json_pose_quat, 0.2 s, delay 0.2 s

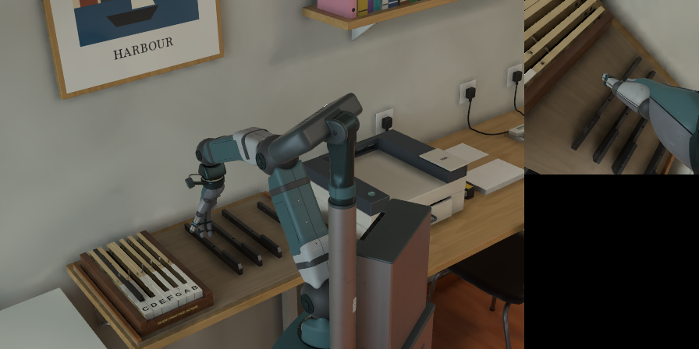R 494 -209 97, -53 29 -80, 70 -39 -60, 32, tips 69 88 86, 32 130 109, 6 139 115. Base. Camera -565 1290 1233, 46 -76 -47, -87 -49 -5
{"arm": {"position": [0.494, -0.209, 0.097], "rotation": [0.273, -0.817, -0.482, 0.161], "gripper": 0.032, "thumb": [0.069, 0.088, 0.086], "index": [0.032, 0.130, 0.109], "middle": [0.006, 0.139, 0.115]}, "base": [0.000, 0.000, 0.000]}

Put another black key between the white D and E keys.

{"arm": {"position": [0.494, -0.209, 0.071], "thumb": [0.070, 0.088, 0.086], "index": [0.032, 0.130, 0.110], "middle": [0.006, 0.140, 0.115]}}
